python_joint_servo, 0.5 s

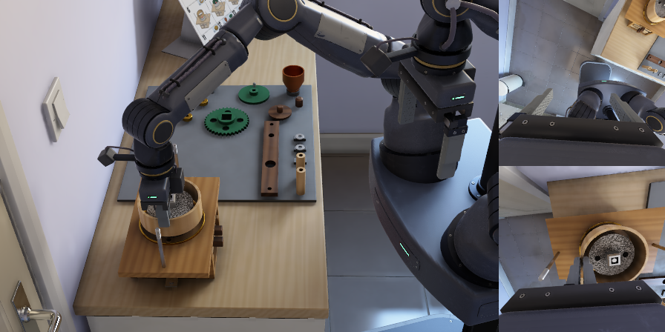R joints -5 59 20 59 -38 74 48, 608 -82 158, 0 0 -100, -30 -95 0, 5. L joints -23 -11 7 88 -17 112 24, 268 220 493, 0 0 -100, 0 -100 0, 110. Torso joints 584. Base. Camera 653 864 1070, -17 -74 -65, -97 25 -4
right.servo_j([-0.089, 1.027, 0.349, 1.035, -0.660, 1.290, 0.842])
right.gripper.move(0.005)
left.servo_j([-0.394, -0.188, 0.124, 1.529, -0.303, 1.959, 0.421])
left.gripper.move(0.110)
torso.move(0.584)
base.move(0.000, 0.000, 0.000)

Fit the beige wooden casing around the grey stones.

right.servo_j([-0.075, 1.044, 0.361, 1.043, -0.680, 1.273, 0.850])
right.gripper.move(0.000)
